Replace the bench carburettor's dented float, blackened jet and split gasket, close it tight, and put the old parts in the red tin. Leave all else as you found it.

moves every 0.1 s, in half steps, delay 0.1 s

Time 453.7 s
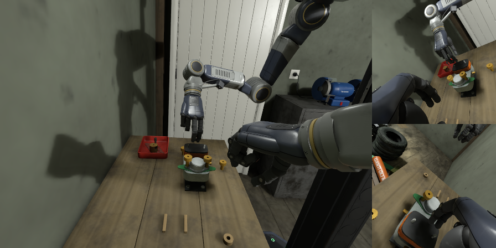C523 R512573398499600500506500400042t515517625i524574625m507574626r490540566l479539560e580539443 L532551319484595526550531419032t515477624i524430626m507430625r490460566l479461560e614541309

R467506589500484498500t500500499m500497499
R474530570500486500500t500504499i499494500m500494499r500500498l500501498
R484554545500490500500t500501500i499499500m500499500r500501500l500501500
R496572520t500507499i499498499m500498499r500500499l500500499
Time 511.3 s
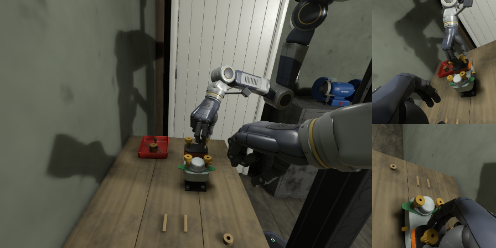C523 R522574391500600500452500412028t514525625i524569625m507569626r490540566l478539559e604544441 L532551319484595526550531419032t515477624i524430626m507430625r490460566l479461560e614541309

R502500502500390500500
R502500500500390498500
R504500500502388498500e375442522
R502498500502390500500
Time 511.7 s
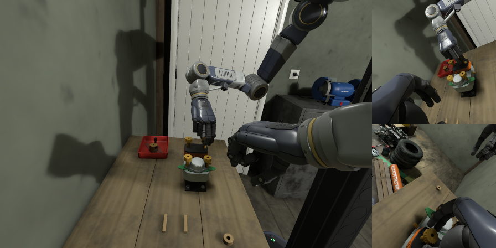C523 R522574391500600500533500405028t514525625i524569625m507569626r490540566l478539559e579537450 L532551319484595526550531419032t515477624i524430626m507430625r490460566l479461560e614541309

R502498502500390500500
R502498500500396498500t501506500i500495500m500494500
R502498500500416498500
R502498500498440500500t500506500i500495500m500494500
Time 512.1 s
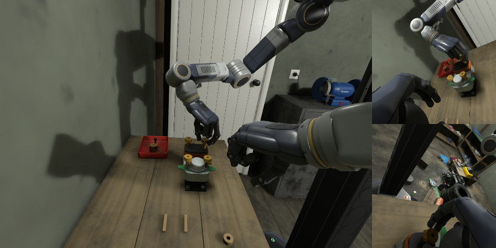C523 R522574391500600501590500457023t515528625i524567626m507566626r490540566l478539559e557524447 L532551319484595526550531419032t515477624i524430626m507430625r490460566l479461560e614542309

R504498502500468500500t500501499i500499499m500499499
R504500504500492500500t500508498i500497499m500497498r500500499l501500499
R502500504500522502500t501515495i499494498m500494497r500500497l501500497
R502500502500550502500t501519494i499492498m499492497
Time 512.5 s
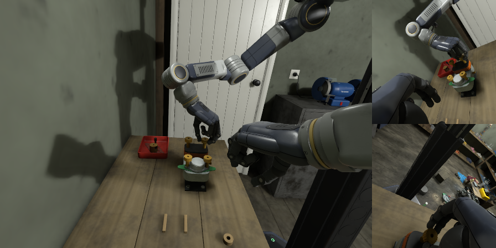C523 R522574391500600500597500474020t515529625i524564625m506563625r490540566l479539559e552520442 L532551319484595526550531419032t515477624i524430626m507430625r490460566l479461560e615542309

R504500502500580500500r500500497
R504498502500600500500r500500497l501500498e574550542
R504498502498608500500t503517495l501501498
R504498502498610500500r500500497l500501498
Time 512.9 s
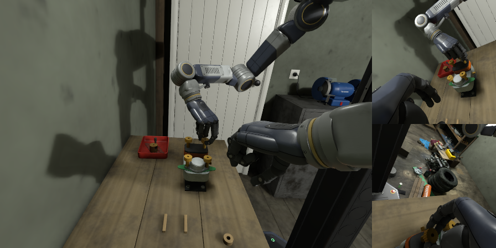C523 R522574391500600501562500422017t514531624i524563625m506563625r490540562l479539556e563528449 L532551319484595526550531419032t515477624i524430626m507430625r490460566l479461560e614541310

R504498500500610500500r500500497l500500498
R504498500500610500500
R504498500500608502500r500501497l500501498
R504498500500608502500
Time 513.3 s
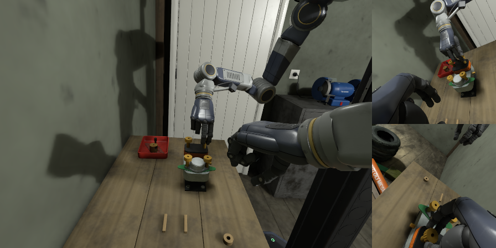C523 R522574392501600500484500401017t513531624i524563625m506563625r490540559l479540553e588540449 L532551319484595526550531419032t515477624i524430626m507430625r490460566l479461560e615541310

R504498500500610500500
R502498500502608500500t504516495r499501499l500501499
R502498500502598502500
R502498500502590502500
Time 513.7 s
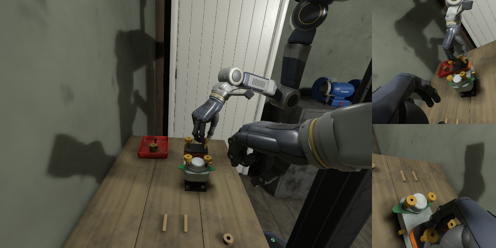C523 R523574392501600500418501443017t514531624i524564625m506563625r490541557l478542552e609544439 L532551319484595526550531419032t515477624i524430626m507430625r490460566l479461560e614541309

R502500498500588500500t504516495i498492498r500502499
R502500498500586500500
R502500500502588500500
R502500498502594500500
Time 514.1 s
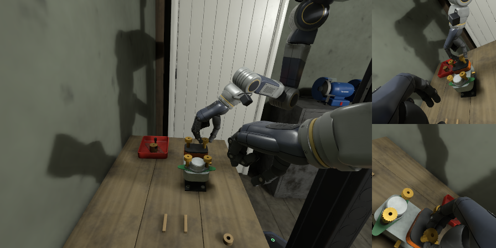C523 R523575391501600499400501505017t514531624i523564625m505563625r490543556l478542551e609544439 L532551319484595526550531419032t515477624i524430626m507430625r490460566l479461560e614541309

R502498498502594502500t503513496i499493498m500494498
R500498500502564502500t501505499i500498499m500498499
R500498500500526500500t500499500i500501500m500501500
R502498500500506498500t500498500i500503500m500502500
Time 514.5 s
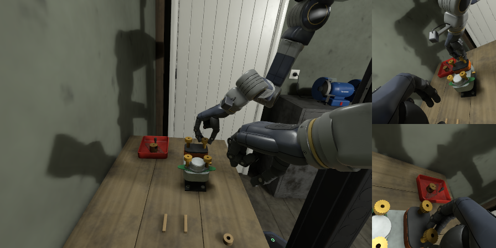C523 R522574391499600500418499557018t514530624i524563625m505563625r490543556l478542551e590542439 L532551319484595526550531419032t515477624i524430626m507430625r490460566l479461560e614541309

Rt501498500i500504500m500503500
Rt501497500i500504500m500504500
R500498502500500500500t500497500i500502500
Rr500499502l500499501
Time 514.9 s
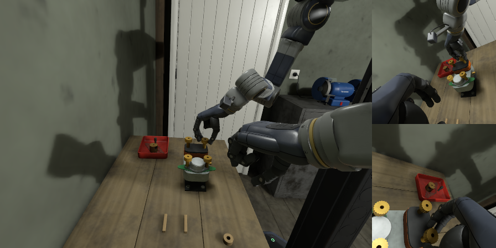C523 R523574391500600500418500558025t515527624i524568625m505567625r490543556l478542551e588542438 L532551319484595526550531419032t515477624i524430626m507430625r490460566l479461560e614541309

Rt500498500r500498504l500498503
R502500502500480500500m501500500r500497505l501497504
R504502502500442498500r500499506l501499505
R506502503500414498500
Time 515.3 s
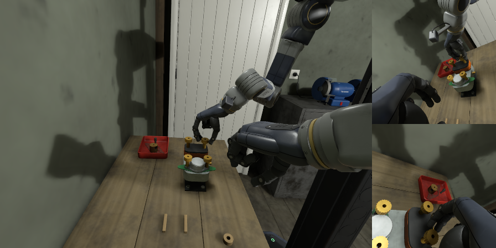C523 R522574391500600500412500548028t515525624i524568625m506569626r490540560l478539555e590542439 L532551319484595526550531419032t515477624i524430626m507430625r490460566l479461560e614541309

R504498504500408502500r500500504l500500503
R502496502498410502500
R500498502498412502500r500500502l500500502
R498498502500412502500
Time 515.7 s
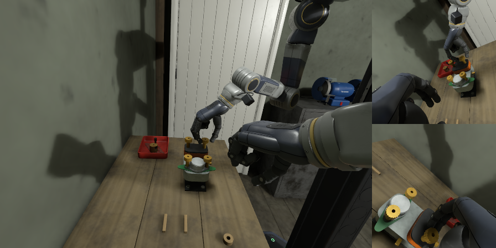C523 R523574391501600500402501482028t515525624i524568625m506569626r490540565l478539558e609544439 L532551319484595526550531419032t515477624i524430626m507430625r490460566l479461560e614541309

R500498504500410502500r500500501
R502500504500404502500
R502500502500398500500
R502498500500394500500
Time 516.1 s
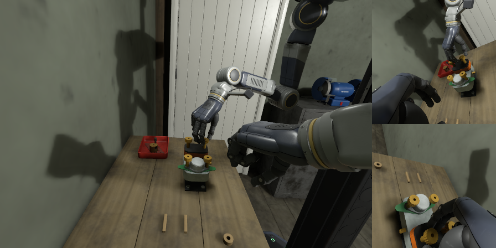C523 R523574391500600501436500423028t515525624i524568625m506569626r490540566l478539559e608544439 L532551319484595526550531419032t515477624i524430626m507430625r490460566l479461560e614541309

R502500502500390500500
R502500502500388500500
R502498502500390498500
R502498500500390498500
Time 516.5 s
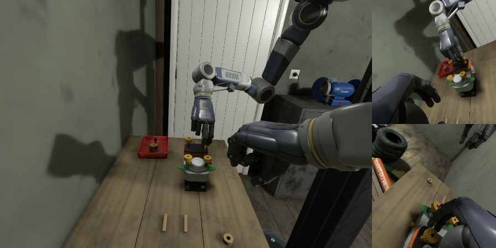C523 R522574392499600500513500401028t515525624i524568625m506569626r490540566l478539559e586540448 L532551319484595526550531419032t515477624i524430626m507430625r490460566l479461560e614541309

R502500500500390500500e384438501
R504500500500390500500
R502498500500396500500t500505500i500496500m500494500
R502498500500416500500
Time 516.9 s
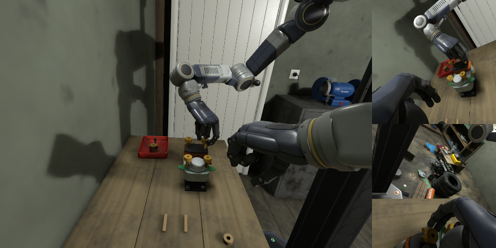C523 R522575391500600500582500442028t515525624i524568625m506568626r490540566l478539559e562528448 L532551319484595526550531419032t515477624i524430626m507430625r490460566l479461560e615541310

R502498500500440500500t500505500i500496500m500494500
R502498502500468500500t500504500i500495500m500499500
R502500504500494500500t500501500i500499500m500498499
R502500504500522500500t501510497i499496498m500495497r500500499l501500499
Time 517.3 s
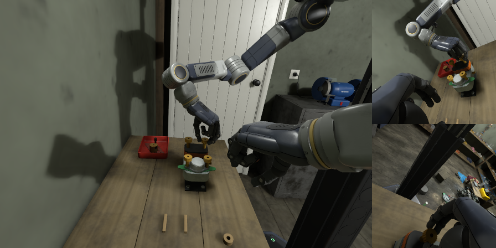C523 R522574391500600500597500476020t515529625i524565626m506564626r490540566l478539559e553520442 L532551319484595526550531419032t515477624i524430626m507430625r490460566l479461560e615541310

R502500504500550500500t502518494i498492497m499490496r500500497l501500497
R502500504500576500500t503522492i498490497m499489495
R504498504500594500500r500500497
R504498502500602500500t503521493i499489497m500489496r500500497l500500498e585554533
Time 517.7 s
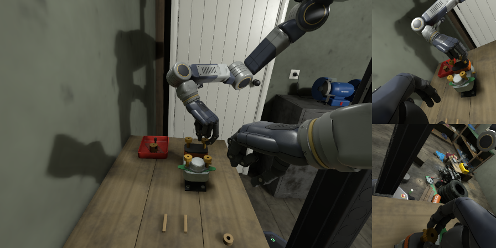C523 R522575391500600500578500437017t514531624i523564625m506562625r490540563l479540557e559526446 L532551319484595526550531419032t515477624i524430626m507430625r490460566l479461560e615541309

R504498502500604502500l500500498
R504498502500602502500r500500497l500500498
R504500502500602500500r500500497l500501498
R504500502500602500500
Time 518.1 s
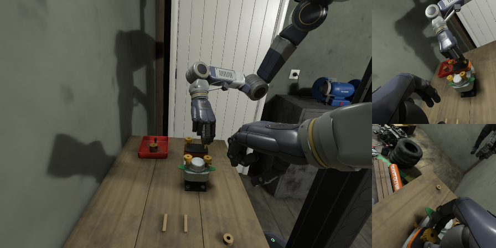C523 R522574391500600500512500401017t514531624i524563625m506563625r490540560l479540554e579537450 L532551319484595526550531419032t515477624i524430626m507430625r490460566l479461560e615542309

R504498500500602502500t504521493r500501497l500501498
R504498500500604502500
R504498500500602500500
R504498500500596500500r499501499l500501499
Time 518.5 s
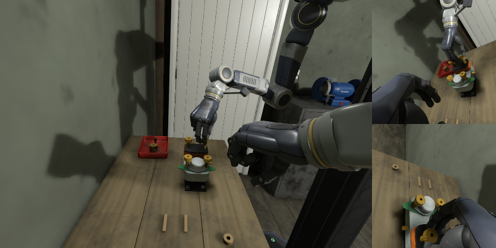C523 R522575392501600500438500421017t514531624i524563625m506562625r490541557l478541552e603544441 L532551319484595526550531419032t515477624i524430626m507430625r490460566l479461560e614541309

R504498500500590502500
R504498498502588502500
R504498498502586500500r500502499l500500499
R504500498500586500500
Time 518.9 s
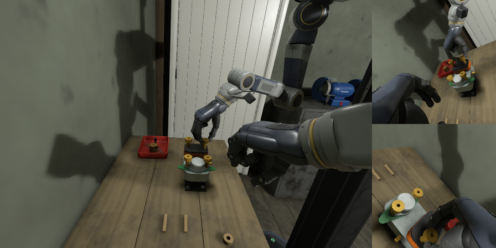C523 R523575392501600500402501478017t514531624i524563625m506562625r490542556l478542551e612544438 L532551319484595526550531419032t515477624i524430626m507430625r490460566l479461560e614541309

R504500498500586500500
R502498498502586500500
R502498498502574500500e400486500
R502498498502556502500t508521493
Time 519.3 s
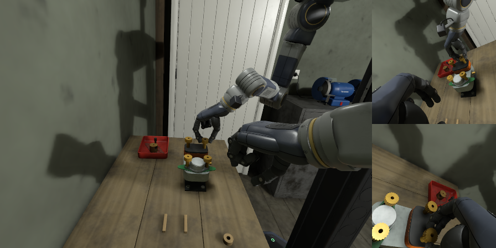C523 R523575391500600499409501541016t511531624i524563625m506562625r490543556l478542551e598544440 L532551319484595526550531419032t515477624i524430626m507430625r490460566l479461560e614541309

R502498498502530500500
hold
Rt511521493
R502498500502500500500
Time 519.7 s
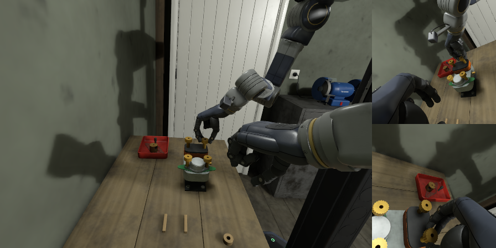C523 R523575391500600500418500558016t511531624i524563625m506562625r490543556l478542551e589542439 L532551319484595526550531419032t515477624i524430626m507430625r490460566l479461560e614541309

hold
R500498498500506500500
R500498498500528500500
R502498498500544500500
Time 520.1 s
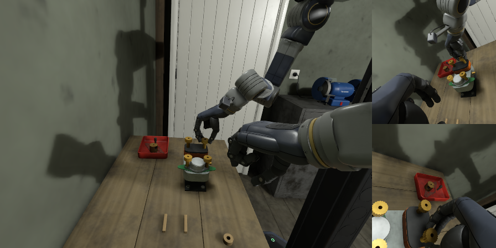C523 R523575391500600500421500561016t512531624i525563625m506562625r490543556l478542551e588542439 L532551319484595526550531419032t515477624i524430626m507430625r490460566l479461560e614541309

R500498498500530500500t511521492i497489496m499489495
R500498498500512500500
Rt513521492
hold
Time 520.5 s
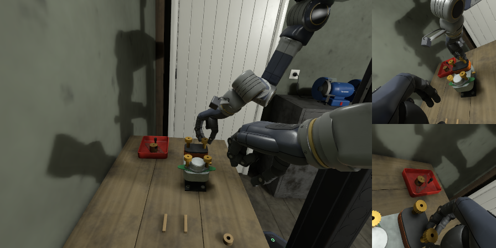C523 R523575391500600500433500575016t511531623i524563625m506562625r490543556l478542551e583540435 L532551319484595526550531419032t515477624i524430626m507430625r490460566l479461560e614541309

R500496498500506500500
R500498498500526500500
R500498498500542500500
R500496498500532500500t514521492
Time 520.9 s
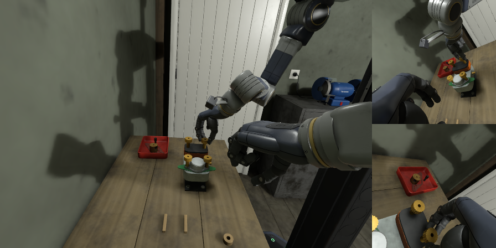C523 R523575391500600500443500582016t511531623i524563625m505562625r490543556l478542551e581540434 L532551319484595526550531419032t515477624i524430626m507430625r490460566l479461560e614541309

hold
Rt507521493
hold
Rt500513496i499493498m500492497
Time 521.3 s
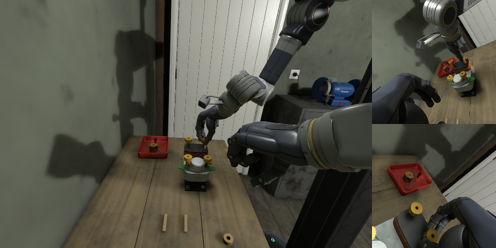C523 R522575391500600500451500587014t523533623i523562625m505563625r490543556l478542551e578538431 L532551319484595526550531419032t515477624i524430626m507430625r490460566l479461560e614541309

R504498502500496500500t497502499i500498499m500498499
R504498502500494500500t496497500i500501500m500501500
Rt496496500i500503500m500502500
Rt497495500i500504500m500503500
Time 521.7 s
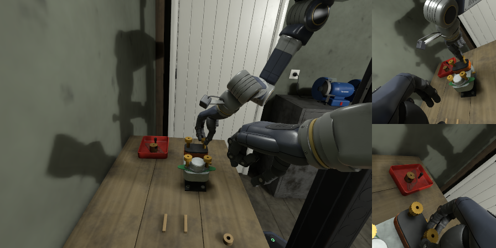C523 R522574391500600500449500586018t522531623i524564625m505564626r490543556l478542551e578539432 L532551319484595526550531419032t515477624i524430626m507430625r490460566l479461560e614541309

Rt498495500i500505500m500505500
Rt497495500i500505500m501505499r500499502l500499501
Rt497496501m501504500r500498506l501498505
R500496502t497498501r500498504l501498504
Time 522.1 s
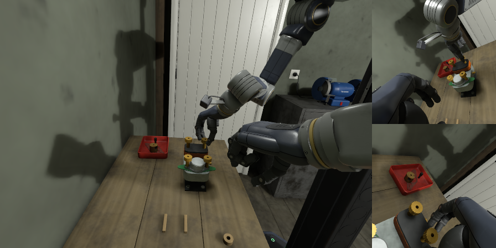C523 R523574391500600500449500586029t518525624i524570625m506569625r490543557l478541551e578539432 L532551319484595526550531419032t515477624i524430626m507430625r490460566l479461560e614541309

R500478500r500498507l501498504
R500462500500496500500t498500500i500501500m500499500r500499506l501499505e509502485
R496462502500482500500t499507499i500498500m500496499r500499504e519508490
R490474503500464500500t499501500m500498500r500500502
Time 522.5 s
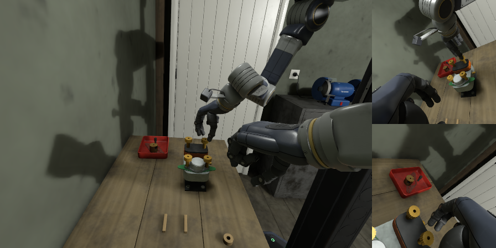C523 R522569391500600500446500584031t515524624i524571625m506570626r490540565l479538558e579538430 L532551319484595526550531419032t515477624i524430626m507430625r490460566l479461560e614541309

R480482504500440500500t500508499i499497500m500496499r500500499l500501500
R472488504500420500500t500498500i500499500m500501500r500500501l500500501
R468492505500412500500
R468492503500410502500r500500501l500500501
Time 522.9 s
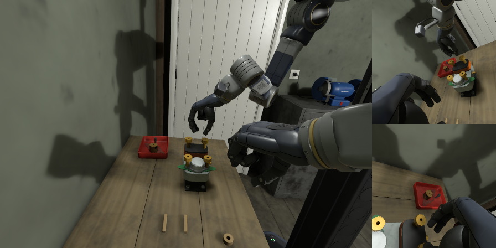C523 R517566391501600500413501549024t515528624i523568625m506567625r490540566l479539559e585541435 L532551319484595526550531419032t515477624i524430626m507430625r490460566l479461560e614541309

R470492502500412502500
R470492502498416502500
R476500502498432502500
R484508501500454502500
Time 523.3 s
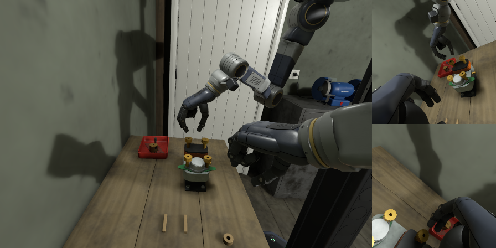C523 R510564391500600500401500488028t515525624i524568625m506569625r490540566l479539560e592543440 L532551319484595526550531419032t515477624i524430626m507430625r490460566l479461560e614541309

R494520500500476500500
R500524502
R502516502
R502504502
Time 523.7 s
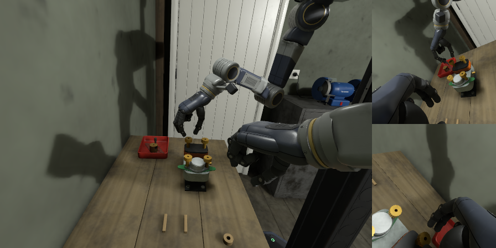C523 R508568391500600500404500472028t515525624i524568625m506569625r490540566l479539560e594543441 L532551319484595526550531419032t515477624i524430626m507430625r490460566l479461560e614541309

hold
hold
R502512502
R502522502t500503500i500497500m500496500
R502524502t500504500
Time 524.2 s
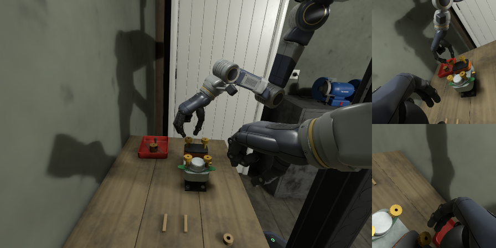C523 R508570391500600500404500473028t515525624i524568625m506569625r490540566l479539560e594543441 L532551319484595526550531419032t515477624i524430626m507430625r490460566l479461560e614541309

R504522502i500496500m500495500
R504514500t500503500i500496500m500495500
R502504500500504500500t500503500m501500500
R502500500500524500500t500499500i500501500m500499500
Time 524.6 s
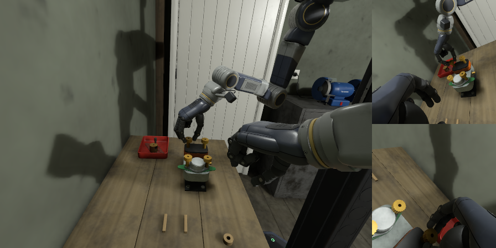C523 R508574391500600500404500473021t515529624i524565625m506565625r490540566l479539560e596544441 L532551319484595526550531419032t515477624i524430626m507430625r490460566l479461560e614541309

R504500502500546500500t501508498i499498499m500496498r500500499l500500499
R504500500500568500500t502516495i499494498m499491496r500500497l501500497
R502500500500582500500t502519494i498491497m499490496e447488488
R500498500498576500500i498490497m500489496r500500497l501501497
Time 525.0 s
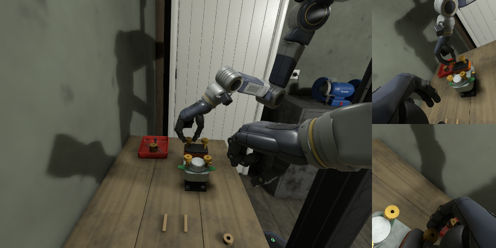C523 R508575391500600500400500504018t515531623i524564625m506565625r490540565l479539559e593543439 L532551319484595526550531419032t515477624i524430626m507430625r490460566l479461560e614541309

R500498500498564500500t502518494m500489496r500500497l501501497
R502498502500558500500t502512497i499494499m500493498r500500497
R502498502500552500500m500493497r500500497l500500498
R502498502500532500500r500500497l500500498
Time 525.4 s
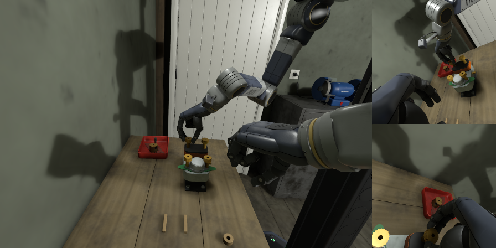C523 R508575391500600500415500553017t514531623i523563625m506564625r490540561l479540555e582540435 L532551319484595526550531419032t515477624i524430626m507430625r490460566l479461560e614541309

Rt504515495i499493497m500491496l500500498
R504498502500502500500t505517494i499492497m499490496r500501497l500501498
Rt506519493m499488495
Ri498491497l500501499
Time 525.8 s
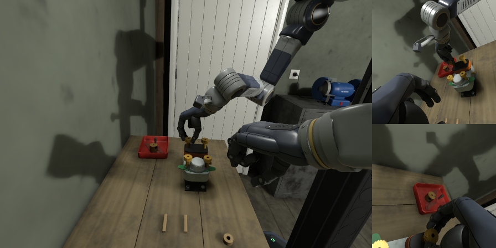C523 R508574391500600500424500565017t513531623i524563625m507565625r490540558l479540553e579539433 L532551319484595526550531419032t515477624i524430626m507430625r490460566l479461560e615541310

R502498502500504500500r499501499l500501499
R502498502500526500500t505518494
R502498502500544500500
R502498502500532500500r500502499
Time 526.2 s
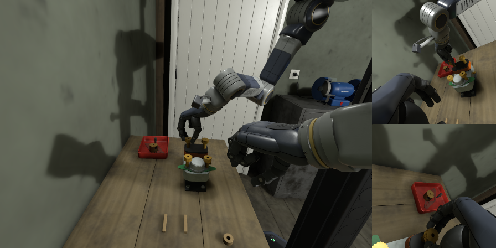C523 R508575391500600500429500570017t514532623i524563625m506564625r490541557l478541551e577538431 L532551319484595526550531419032t515477624i524430626m507430625r490460566l479461560e615541310

R504498502500512500500
hold
hold
R504498502498526500500
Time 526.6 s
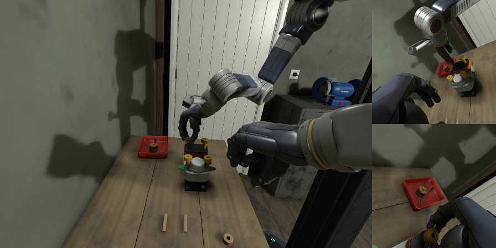C523 R508575391500600501440499580017t513532623i524563625m506564625r490543556l478542551e575537428 L532551319484595526550531419032t515477624i524430626m507430625r490460566l479461560e615541310

R502498502498548500500t507519494
R504498502500536500500
hold
hold
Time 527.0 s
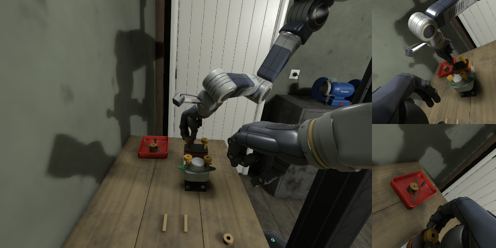C523 R508575391500600500459500591017t512532623i524563624m506565625r490543556l478542551e571534424 L532551319484595526550531419032t515477624i524430626m507430625r490460566l479461560e615541310

hold
R504498502500526500500
R504498502500548498500t509519493
R504500502500536498500
